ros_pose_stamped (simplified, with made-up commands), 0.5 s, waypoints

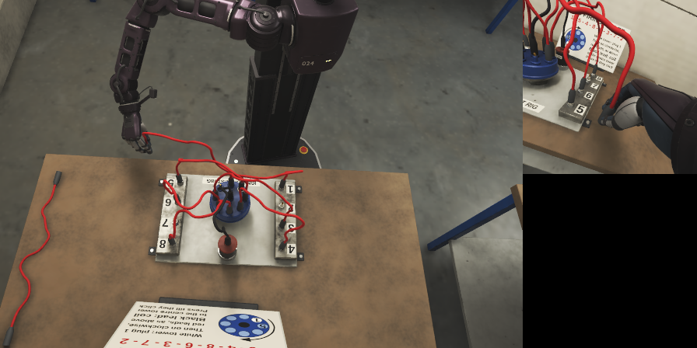R 188 -544 971, 27 31 -91, 93 -34 16, 10, tips 10 29 105, 18 51 108, 3 51 109, -8 33 55, -18 33 50. Base. Camera 856 -423 2069, -41 17 -90, 22 97 8
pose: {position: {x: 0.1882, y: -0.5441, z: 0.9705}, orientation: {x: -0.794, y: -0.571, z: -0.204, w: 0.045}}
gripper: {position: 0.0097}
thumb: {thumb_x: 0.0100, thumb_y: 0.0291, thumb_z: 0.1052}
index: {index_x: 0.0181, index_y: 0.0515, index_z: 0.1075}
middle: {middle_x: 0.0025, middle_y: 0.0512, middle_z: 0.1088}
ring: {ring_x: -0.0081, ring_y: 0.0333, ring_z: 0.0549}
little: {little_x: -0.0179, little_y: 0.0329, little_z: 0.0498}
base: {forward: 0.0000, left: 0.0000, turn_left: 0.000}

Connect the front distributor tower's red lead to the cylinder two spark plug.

pose: {position: {x: 0.1884, y: -0.5432, z: 0.9711}, orientation: {x: -0.794, y: -0.571, z: -0.205, w: 0.045}}
gripper: {position: 0.0000}
thumb: {thumb_x: 0.0121, thumb_y: 0.0541, thumb_z: 0.0949}
index: {index_x: 0.0172, index_y: 0.0411, index_z: 0.1049}
middle: {middle_x: 0.0038, middle_y: 0.0382, middle_z: 0.1031}
little: {little_x: -0.0180, little_y: 0.0330, little_z: 0.0492}
base: {forward: 0.0178, left: 0.1159, turn_left: -0.051}
